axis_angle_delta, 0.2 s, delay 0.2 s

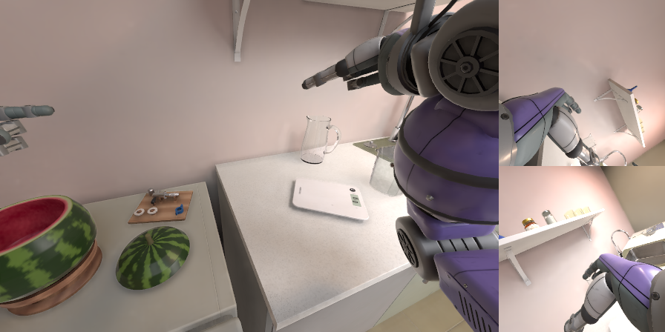R 519 -163 449, 80 49 -35, 57 -80 19, 57, tips 15 -2 125, 15 95 126, 6 44 75, -10 40 67. L 410 251 406, 33 -94 9, -94 -34 -5, 57, tips 15 2 125, 15 -95 126, 6 -44 74, -10 -40 66. Base. Head -4 30. Camera 183 -6 468, 87 -5 -50, -6 -100 0

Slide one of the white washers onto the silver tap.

right position: 0.0 0.0 0.0; gripper: 4.0; thumb: 0.0 1.2 0.0; index: 0.0 -1.2 0.0; middle: 0.0 0.0 0.0; ring: 0.0 0.0 0.0
left position: 6.4 0.9 -6.0; rotation: 0.98 0.19 -0.10 17.2; gripper: 3.1; thumb: 0.0 -1.8 0.0; index: 0.0 1.6 0.0; middle: 0.0 0.0 0.1; ring: 0.0 0.0 0.0
base: 0.0 0.0 0.0
